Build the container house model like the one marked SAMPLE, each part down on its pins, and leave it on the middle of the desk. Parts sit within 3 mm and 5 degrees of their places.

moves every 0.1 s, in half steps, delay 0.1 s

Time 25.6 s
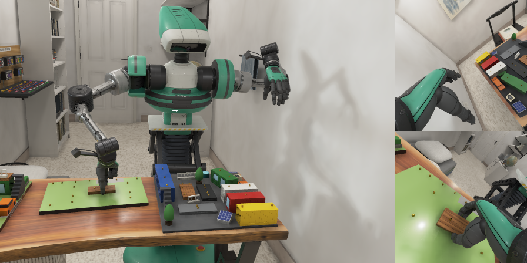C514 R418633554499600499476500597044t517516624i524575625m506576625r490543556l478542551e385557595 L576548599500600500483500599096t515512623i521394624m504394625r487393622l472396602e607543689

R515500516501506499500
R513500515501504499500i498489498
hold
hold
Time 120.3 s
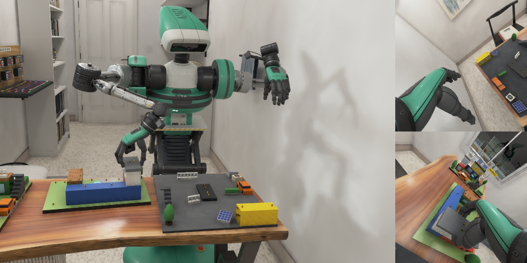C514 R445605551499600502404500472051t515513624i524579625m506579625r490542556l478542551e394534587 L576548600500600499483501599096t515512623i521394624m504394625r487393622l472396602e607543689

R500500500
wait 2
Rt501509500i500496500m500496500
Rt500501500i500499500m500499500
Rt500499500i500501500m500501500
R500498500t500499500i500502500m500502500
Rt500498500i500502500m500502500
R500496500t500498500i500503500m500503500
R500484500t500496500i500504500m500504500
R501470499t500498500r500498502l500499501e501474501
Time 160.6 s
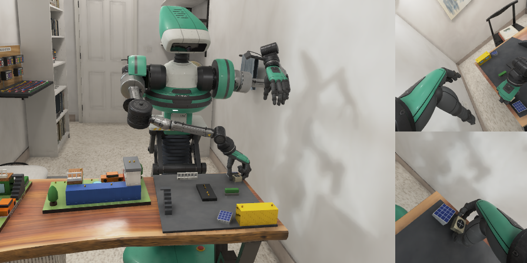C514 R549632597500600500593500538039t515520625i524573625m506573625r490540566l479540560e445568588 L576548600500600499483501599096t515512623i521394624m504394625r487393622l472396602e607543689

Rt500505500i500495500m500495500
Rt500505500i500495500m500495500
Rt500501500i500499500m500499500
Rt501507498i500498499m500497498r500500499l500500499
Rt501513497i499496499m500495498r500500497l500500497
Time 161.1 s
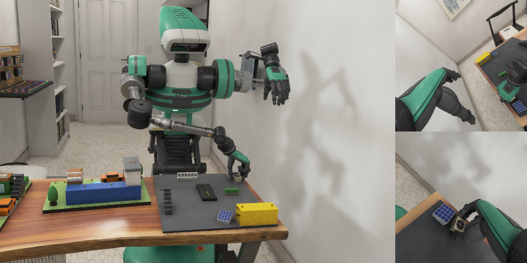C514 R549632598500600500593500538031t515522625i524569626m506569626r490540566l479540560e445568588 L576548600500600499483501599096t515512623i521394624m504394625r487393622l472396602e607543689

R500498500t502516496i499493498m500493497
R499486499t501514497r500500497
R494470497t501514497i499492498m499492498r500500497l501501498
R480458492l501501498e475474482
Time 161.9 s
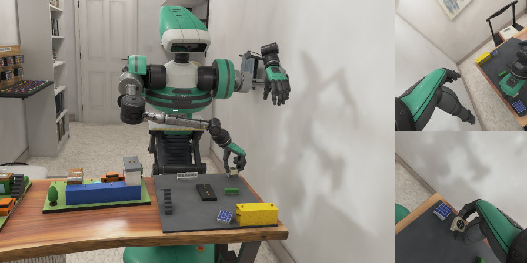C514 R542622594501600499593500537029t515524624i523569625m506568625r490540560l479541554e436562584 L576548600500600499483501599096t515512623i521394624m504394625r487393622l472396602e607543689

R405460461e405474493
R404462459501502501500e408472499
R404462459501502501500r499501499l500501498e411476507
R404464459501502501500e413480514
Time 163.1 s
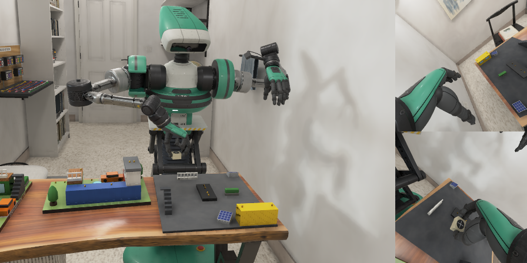C514 R482600570501600500595499532029t515524624i523568625m506568625r490542556l478542551e383550594 L576548600500600499483501599096t515512623i521394624m504394625r487393622l472396602e607543689

R401474460e453478538
R405476461500502503500
R410478462500502503500
R421484467
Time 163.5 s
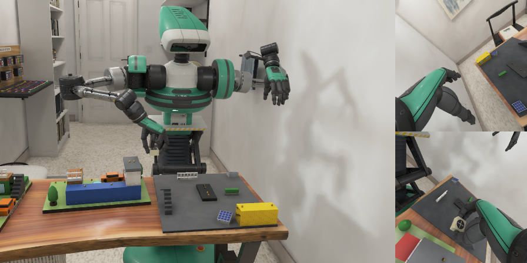C514 R461595561501600499596500530029t515524624i523568625m506568625r490542556l478542551e373546603 L576548600500600499483501599096t515512623i521394624m504394625r487393622l472396602e607543689

R433492473501502501500
R450506478
R465520484
R480524492t500515496r500501500
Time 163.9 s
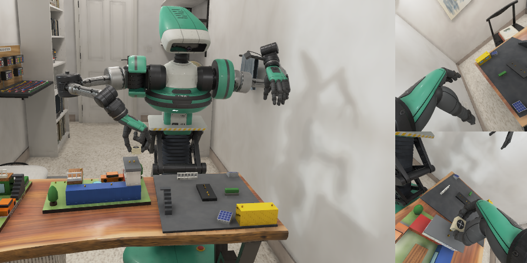C514 R447593555500600500596500528029t515524624i523568625m506568625r490542556l478542551e369545607 L576548600500600499483501599096t515512623i521394624m504394625r487393622l472396602e607543689

R491518497
R497510500
hold
hold
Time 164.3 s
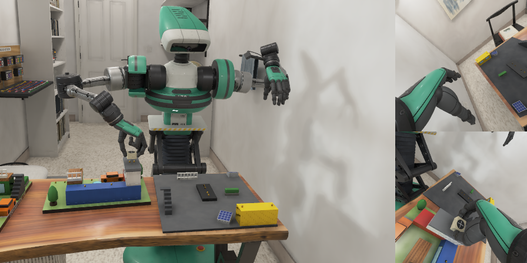C514 R444597554500600500596500528029t514524624i523568625m506569626r490543556l478542551e369546608 L576548600500600499483501599096t515512623i521394624m504394625r487393622l472396602e607543689

hold
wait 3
R501502501499502499500
R501506501497504497500
R500510503496504499500
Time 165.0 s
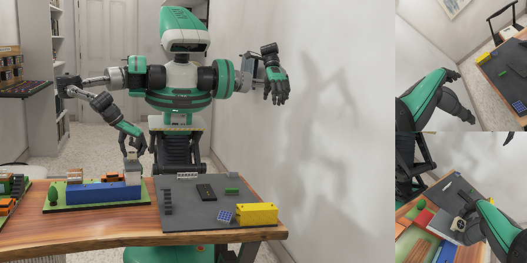C514 R444598554500600499596500528029t514524624i523568625m506569626r490543556l478542551e369546608 L576548600500600499483501599096t515512623i521394624m504394625r487393622l472396602e607543689

R500510503496502499500
R499510501
R500510500
R500510500
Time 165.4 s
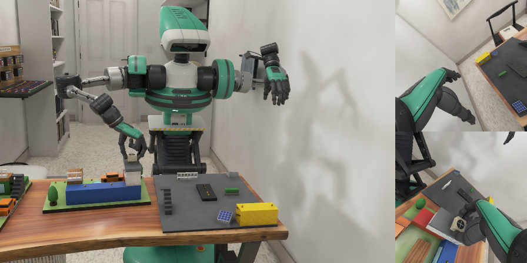C514 R444600554501600497596500526029t514524624i523568625m506569626r490543556l478542551e368546610 L576548600500600499483501599096t515512623i521394624m504394625r487393622l472396602e607543689

R500508500
R500506500
hold
hold
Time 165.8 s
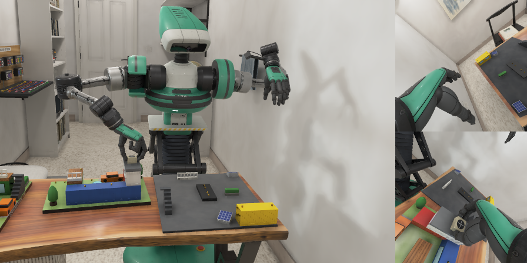C514 R444601554501600497596500526029t514524624i523568625m506569626r490543556l478542551e368547609 L576548600500600499483501599096t515512623i521394624m504394625r487393622l472396602e607543689

hold
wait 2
Rt501509498i500496499m500495498
R500498500t500501500i500499500m500499500
Rt500499500i500501500m500501500
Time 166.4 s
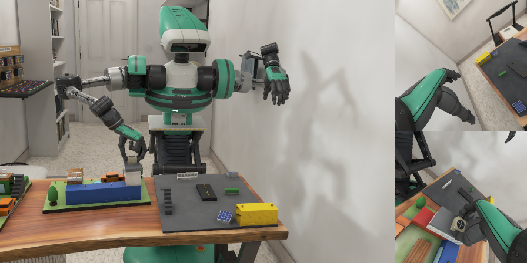C514 R444601554501600497596500526030t514524624i524568625m506569625r490543556l478542551e368547609 L576548600500600499483501599096t515512623i521394624m504394625r487393622l472396602e607543689

Rt500499500i500502500m500502500
R499498501t500499500i500503500m500502500
R499494501t500498500i500503500m500503500
R500482500t500497500i500503500m500503500
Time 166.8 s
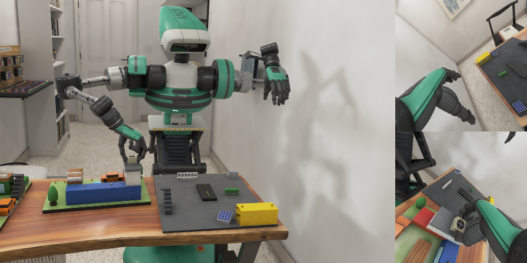C514 R444601554501600497596500526034t514522624i524571625m506571626r490543556l478542551e368547610 L576548600500600499483501599096t515512623i521394624m504394625r487393622l472396602e607543689

R503470497m500504500r500499502l500499501
R508456494m500502500r500500504l500498505e505484491
R518452487t501504500i500497500m500496500r500497510l501498509
R533468471503502500500i500498500m500497499r500498508l501499507
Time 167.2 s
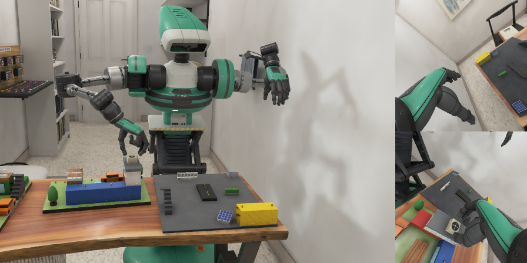C514 R445594553501600497596500526040t514519624i524573625m507575626r490542559l478540554e368545609 L576548600500600499483501599096t515512623i521394624m504394625r487393622l472396602e607543689

R551492454503504500500t501509499i500497500m500495499r500499503l501500503
R566516441501506501500t500501500i500499500m500499500r500500502l500500501
R576532434500506500500t501505499i500497499m500497499r499500500
R578548434500506500500t500498500i500499500m500500501r500500501
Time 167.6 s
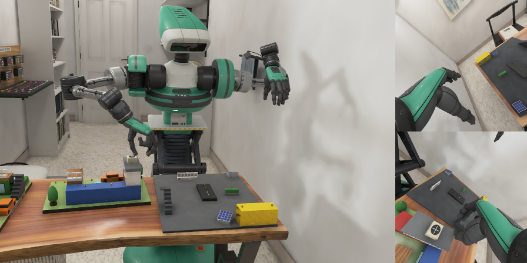C514 R456594543501600499597500523030t515526624i524570625m506570625r490540565l479539559e377546599 L576548600500600499483501599096t515512623i521394624m504394625r487393622l472396602e607543689

R576558437500506500500e582520448
R569566441500506500500m500501501
R565566443500506500500
R556564451500506500500
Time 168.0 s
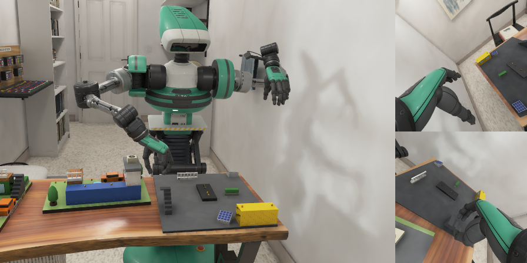C514 R472605530501600500598499519030t515524624i524570625m507570626r490540566l479539559e394550588 L576548600500600499483501599096t515512623i521394624m504394625r487393622l472396602e607543689

R545558460
R530552473497502500500
R518548484497502500500
R508536491
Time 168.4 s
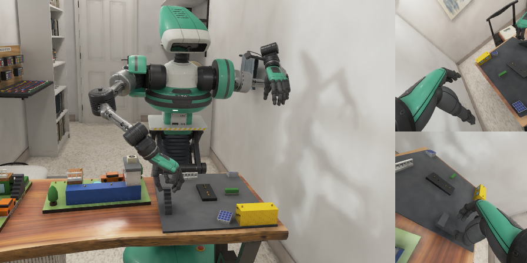C514 R480617523500600501599499517031t515524624i524570625m506570626r490541566l479539559e410556583 L576548600500600499483501599096t515512623i521394624m504394625r487393622l472396602e607543689

R503524497
R500510497
hold
R500500500
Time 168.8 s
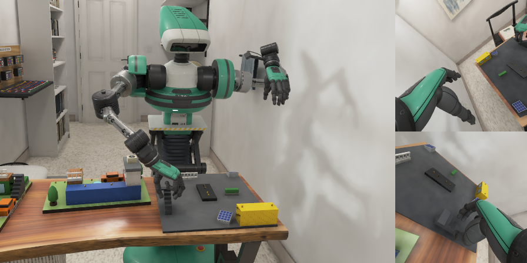C514 R481622522500600500599500517031t515524624i524570625m506570626r490541566l479539559e413558583 L576548600500600499483501599096t515512623i521394624m504394625r487393622l472396602e607543689

hold
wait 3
R500508500
R500518500
R500528503
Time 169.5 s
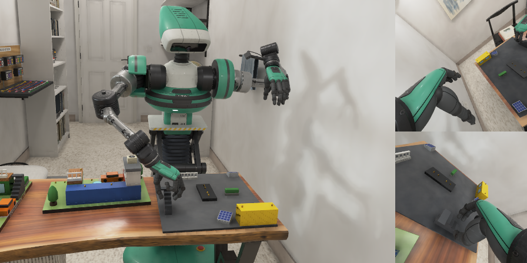C514 R481623522501600500599500517031t515524624i524570625m506570626r490541566l479539559e413559583 L576548600500600499483501599096t515512623i521394624m504394625r487393622l472396602e607543689

R499530501
R500528500
R500524500
R500518500
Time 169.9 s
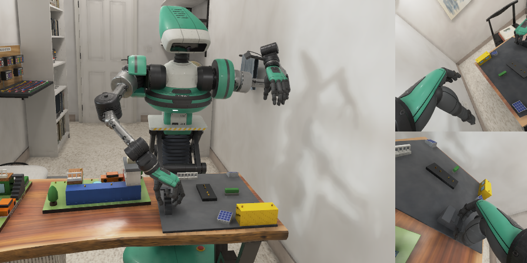C514 R481629522501600500599499517031t515524624i524570625m506570626r490541566l479539559e415561584 L576548600500600499483501599096t515512623i521394624m504394625r487393622l472396602e607543689

R500510500
R500504500
hold
hold
